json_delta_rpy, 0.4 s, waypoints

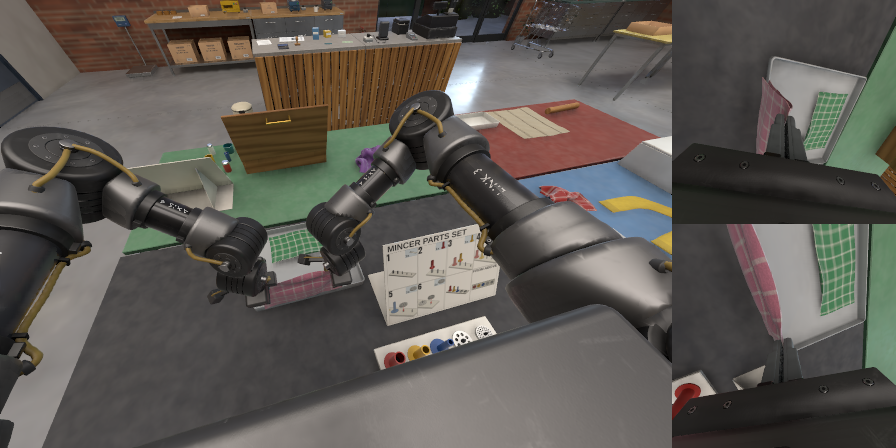R 433 -95 197, 33 0 -95, 95 -2 32, 2. L 432 108 198, 32 1 -95, 95 -2 32, 2. Base. Head -14 50. Camera 124 -20 796, 62 -16 -77, -25 -97 0

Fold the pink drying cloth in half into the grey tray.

{"right": {"position": {"x": 107.5, "y": -13.2, "z": -3.6}, "rotation": {"roll": 0.1, "pitch": -6.7, "yaw": -0.1}, "grip": 0.00}, "left": {"position": {"x": 106.6, "y": -12.3, "z": -4.1}, "rotation": {"roll": 0.2, "pitch": -6.6, "yaw": 0.0}, "grip": 0.00}, "base": {"forward": 0.1, "left": 0.0, "turn_left": 0.0}, "head": {"pan": 0.0, "tilt": 0.1}}
